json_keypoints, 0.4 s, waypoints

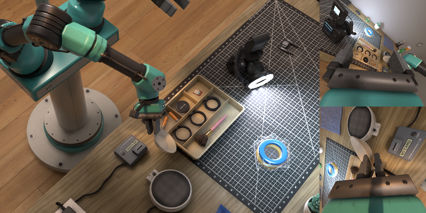R 666 -75 127, 58 -34 -74, -77 -52 -36, 13. L 462 247 347, 96 6 -28, 18 -88 44, 94. Camera 1190 -674 1590, -34 40 -85, 72 69 4
{"right": {"points": [596.3, -33.5, 215.4, 678.4, -66.2, 132.5, 653.0, -83.4, 120.6]}, "left": {"points": [347.3, 240.2, 380.1, 472.6, 196.9, 372.0, 452.2, 297.1, 321.6]}}

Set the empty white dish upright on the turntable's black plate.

{"right": {"points": [632.4, -81.9, 200.4, 720.2, -103.1, 120.1, 697.9, -112.5, 103.5]}}
